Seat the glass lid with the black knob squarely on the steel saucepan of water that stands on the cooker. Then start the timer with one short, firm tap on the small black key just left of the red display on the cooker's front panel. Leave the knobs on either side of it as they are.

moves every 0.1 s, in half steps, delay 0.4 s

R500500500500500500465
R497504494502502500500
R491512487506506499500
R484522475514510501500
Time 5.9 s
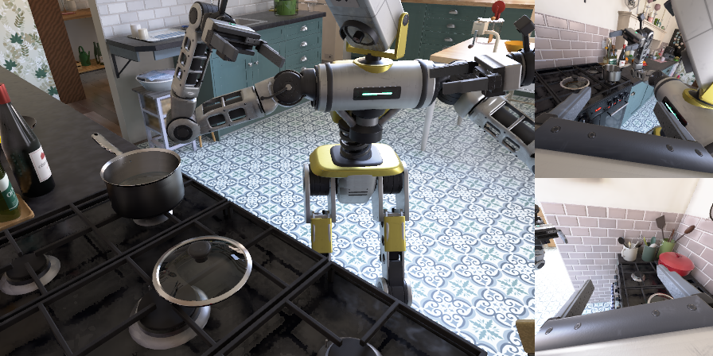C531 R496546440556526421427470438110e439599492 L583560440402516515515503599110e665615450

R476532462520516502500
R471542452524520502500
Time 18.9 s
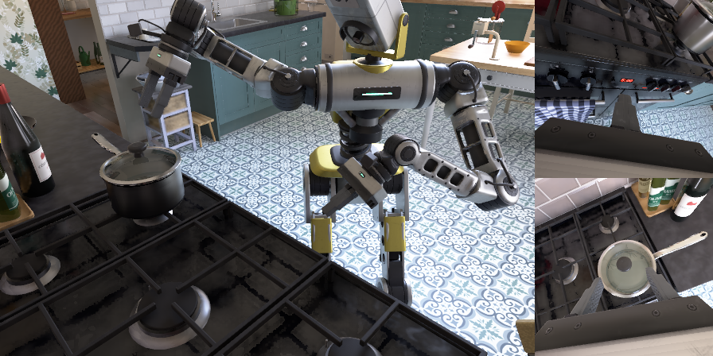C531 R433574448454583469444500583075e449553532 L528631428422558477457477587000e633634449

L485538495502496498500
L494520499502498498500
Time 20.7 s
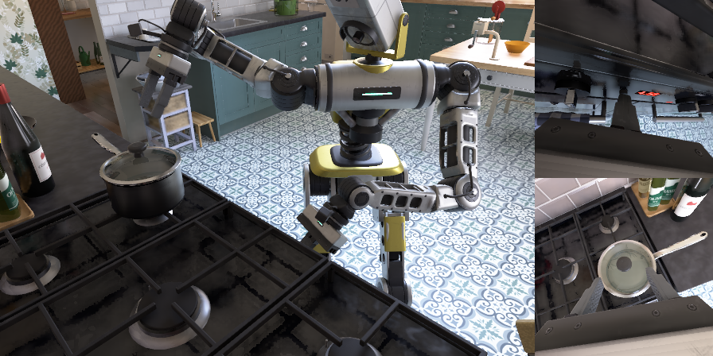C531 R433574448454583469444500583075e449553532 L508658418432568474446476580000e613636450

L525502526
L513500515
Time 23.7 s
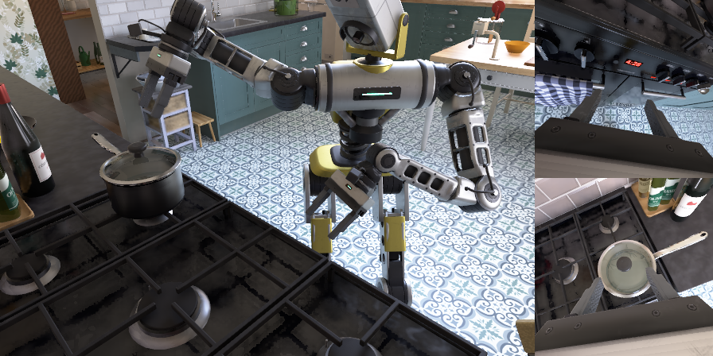C531 R433574448454583469444500583075e449553532 L526645435432568474446476580075e628639454

done
